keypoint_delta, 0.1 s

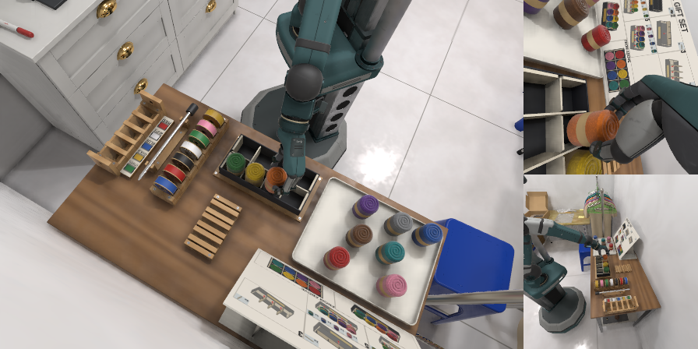R 88 722 295, -34 94 -7, 22 0 -98, 43, tips 15 17 124, 21 76 125, 4 75 125. Base. Camera 1632, 6 92 38, 100 -7 0

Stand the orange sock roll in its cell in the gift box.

R500515500503500485497500514t501513498i499491499m500496499 B500500500
